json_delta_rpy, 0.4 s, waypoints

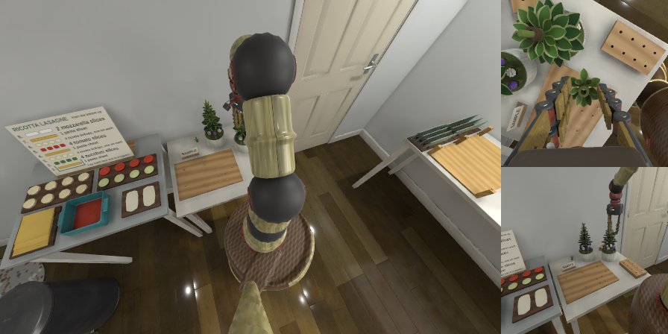R 398 -386 310, 1 0 -100, -99 14 -1, 36. Base. Camera 11 130 959, 27 -43 -86, -84 -54 0

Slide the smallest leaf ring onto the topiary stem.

{"arm": {"position": {"x": 16.8, "y": -100.6, "z": 72.0}, "rotation": {"roll": -0.3, "pitch": 0.3, "yaw": 4.5}, "grip": 0.26}, "base": {"forward": -0.1, "left": -0.1, "turn_left": 0.0}}
